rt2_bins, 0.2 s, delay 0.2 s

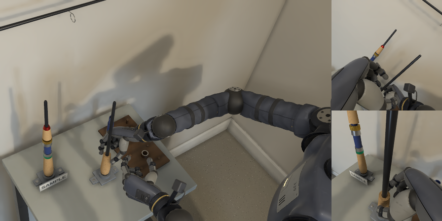R 655 31 119, 16 51 -85, 96 -27 1, 20, tips 15 23 124, 15 71 125, 6 44 69, -10 42 60, -22 40 55. L 528 119 306, 37 -89 -25, -92 -38 0, 27, tips 15 -18 125, 15 -76 125, 6 -43 74, -10 -40 66, -21 -39 60. Camera 365 773 1303, 13 -65 -75, -90 -39 18

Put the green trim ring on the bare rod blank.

0 124 112 127 128 128 130 202 128 128 128 128 128 128 128 128 129 128 128 129 129 128 129 128 128 128 128 128 128 183 128 128 128 128 128 128 128 128 128 128 128 128 128 128 128
